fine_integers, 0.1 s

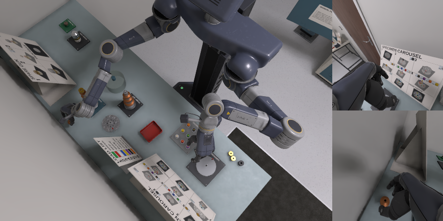R 733 -312 43, 42 0 -91, 0 -100 0, 31, tips 15 15 124, 15 79 125, 6 43 75, -10 41 66, -22 39 59. L 443 291 324, 29 -18 -94, -54 -84 0, 32, tips 16 -14 124, 15 -79 125, 6 -43 74, -10 -40 66, -21 -39 59. Base. Camera 633 339 1300, -23 -24 -94, -71 71 0
73315,-31223,4280,-30621,-36,-6812,3107,1501,1509,12433,1525,7885,12529,633,4348,7451,-974,4056,6643,-2161,3890,5949,44298,29054,32438,28788,-8505,5156,3243,1551,-1384,12399,1463,-7908,12519,604,-4346,7423,-978,-4017,6605,-2128,-3867,5938,0,0,0

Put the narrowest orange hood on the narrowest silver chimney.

73101,-31248,3404,-30615,-34,-6810,2900,1500,1809,12433,1525,7685,12529,633,4348,7475,-976,4058,6658,-2084,3954,5862,44288,29071,32435,28784,-8498,5161,3223,1557,-1392,12400,1456,-7923,12520,616,-4329,7367,-984,-4018,6590,-2065,-3903,5934,-3,-1,0
